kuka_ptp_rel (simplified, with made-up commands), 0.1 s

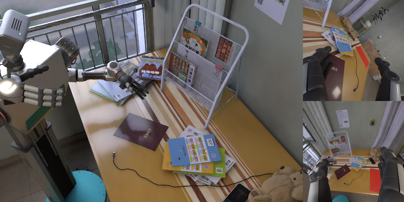R joints 99 47 -30 107 -76 80 -73, 419 -145 856, 50 80 -33, 85 -53 -3, 126, tips 0 -75 145, 23 74 147, 0 74 147, -23 74 147. L joints -40 9 40 112 -72 51 -129, 350 442 244, 92 -32 -23, -6 -69 72, 110, tips 0 65 145, 23 -62 147, 0 -62 147, -23 -62 147. Torso joints 882. Base. Camera 1005 -575 1444, -34 60 -72, 89 45 -4

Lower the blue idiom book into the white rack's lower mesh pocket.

L: PTP_REL {A1 1.61, A2 0.88, A3 -1.62, A4 -3.05, A5 3.40, A6 1.84, A7 3.66}
L: GRIP(94.0)
L: SET_thumb({thumb_x 0.0, thumb_y -1.9, thumb_z 0.0})
L: SET_index({index_x 0.0, index_y 4.1, index_z 0.0})
L: SET_middle({middle_x 0.0, middle_y 4.1, middle_z 0.0})
L: SET_ring({ring_x 0.0, ring_y 4.1, ring_z 0.0})
